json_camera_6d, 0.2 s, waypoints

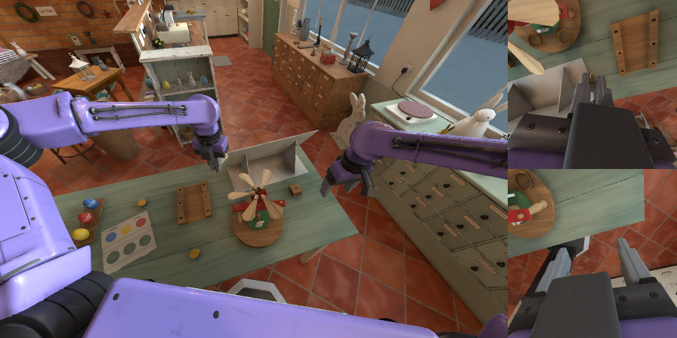R 259 65 537, 0 62 78, 98 -15 12, 70. L -131 -9 583, -1 64 76, -99 -14 10, 11. Base. Camera 1529, 0 -62 -78
{"right": {"position": [0.259, 0.065, 0.537], "rotation": [-0.191, -0.768, 0.611, 0.982, -0.150, 0.118], "gripper": 0.070}, "left": {"position": [-0.131, -0.009, 0.583], "rotation": [-0.171, 0.752, -0.637, -0.985, -0.139, 0.101], "gripper": 0.011}, "base": [0.000, 0.000, 0.000]}

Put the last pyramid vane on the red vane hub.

{"right": {"position": [0.259, 0.065, 0.537], "rotation": [-0.191, -0.768, 0.611, 0.982, -0.150, 0.118], "gripper": 0.070}, "left": {"position": [-0.088, -0.011, 0.560], "rotation": [-0.513, 0.659, -0.550, -0.858, -0.403, 0.318], "gripper": 0.000}, "base": [0.000, 0.000, 0.000]}
